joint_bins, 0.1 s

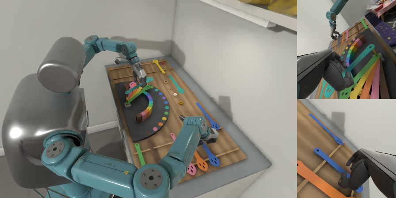R joints 118 44 -102 86 69 -59 51, 700 -253 37, 0 0 -100, 100 -1 0, 13, tips 18 27 107, 17 67 108, 6 43 74. L joints 123 61 -91 115 108 -62 -10, 510 178 110, 0 1 -100, -43 90 1, 6, tips 18 -31 106, 18 -61 107, 6 -43 71. Torso joints 124. Base. Camera 301 -587 719, 24 70 -67, 95 -32 1

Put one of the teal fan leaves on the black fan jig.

128 128 128 128 128 128 128 33 128 128 128 128 128 128 128 128 128 129 125 127 127 130 129 126 14 128 128 128 128 128 128 128 128 128 128 128 128 128
